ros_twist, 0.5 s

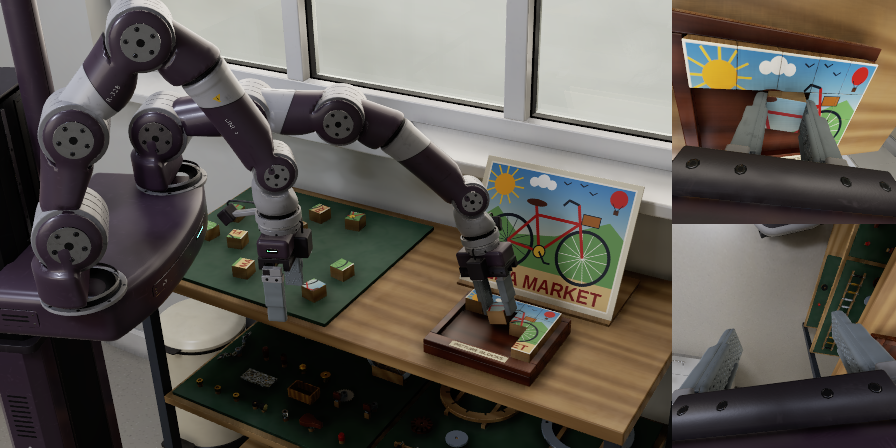R 342 -74 251, 0 0 -100, 0 100 0, 94. L 659 220 62, 27 -11 -96, 89 -36 29, 35. Base. Camera 739 -1333 1085, -21 85 -48, 98 21 -6

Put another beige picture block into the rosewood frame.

right_twist: {linear: {x: 0.000, y: 0.000, z: 0.000}, angular: {x: 0.00, y: 0.00, z: 0.00}}
right_gripper: {position: 0.094}
left_twist: {linear: {x: 0.001, y: 0.002, z: -0.018}, angular: {x: 0.00, y: -0.01, z: 0.00}}
left_gripper: {position: 0.048}
cmd_vel: {linear: {x: 0.000, y: 0.000}, angular: {z: 0.000}}
